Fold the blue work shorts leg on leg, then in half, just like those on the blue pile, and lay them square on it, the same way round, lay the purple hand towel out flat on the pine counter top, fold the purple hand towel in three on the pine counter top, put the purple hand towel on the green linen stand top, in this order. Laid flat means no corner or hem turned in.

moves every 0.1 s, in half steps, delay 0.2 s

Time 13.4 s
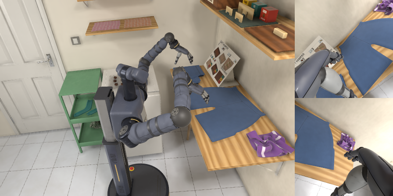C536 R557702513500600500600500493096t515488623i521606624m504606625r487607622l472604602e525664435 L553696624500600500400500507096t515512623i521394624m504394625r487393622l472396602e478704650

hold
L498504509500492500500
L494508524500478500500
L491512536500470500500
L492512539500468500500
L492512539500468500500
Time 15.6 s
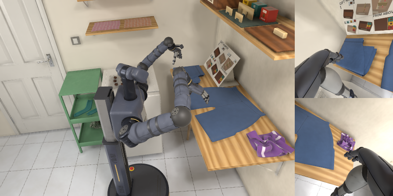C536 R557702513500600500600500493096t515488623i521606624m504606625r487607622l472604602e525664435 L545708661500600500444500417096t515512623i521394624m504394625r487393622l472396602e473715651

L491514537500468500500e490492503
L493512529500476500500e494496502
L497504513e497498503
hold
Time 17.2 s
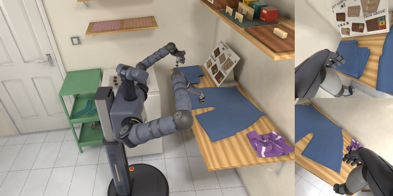C536 R554707518500600500599500516066t515507624i521588626m504589625r488589622l473590609e527668434 L550716655500600504436503423066t515493624i521412626m504411625r488411622l473410609e471715651

R488520516500478500500t500501500i500497500m500497500l500499500e510514497 L524514450502534499500t500499500i500503500m500503500l500501500e504508499
R488520516500478500500t500506500i500496500m500496500 L525514452502534499500t500494500i500504500m500504500
R488520516500478500500t499493500i500502500m500499500 L525516452502534499500t499508500i500498500m500501500
R488520516500478500500 L524516450502534499500
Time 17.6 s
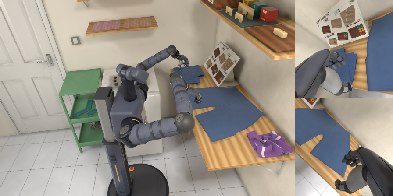C536 R551712522500600500594500534054t515515624i521583626m504585625r488585622l474584611e529671433 L556719643502600505417505445054t516485624i521417626m504415625r488415622l474416611e472716651

R488518516500478500500 L522514451501534498500
R488518516501478502500 L523514453502534499500t500502500
R488518516501478502500t500499500 L525514452504534499500
R488520516500478500500 L525514452504534499500
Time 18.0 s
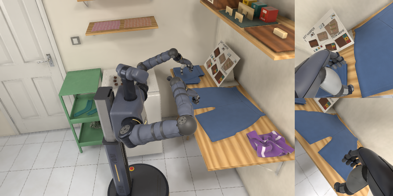C536 R548716526500600500587500549059t515510624i521584626m504584625r488585622l474584611e531675433 L562723633504600507406506468060t515490624i521416626m504416625r488415622l474416611e472716651

R488520516500478500500 L525516452502534499500
R488520516502478499500 L524516450502534499500
R488518516502478499500 L525514452502534499500
R488518516500478500500 L523514453502534499500
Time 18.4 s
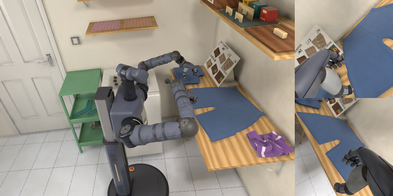C536 R546720529500600500578500563059t515510624i521584626m504584625r488585622l474584611e533680433 L567726622506600508400506493060t515491624i521416626m504416625r488415622l474416611e475714651

R488520516500478500500 L523514453502534499500
R488520516500478500500 L525516452501534498500
R488518516500478500500 L524514450501534498500
R490518515500478500500 L524514450502534499500
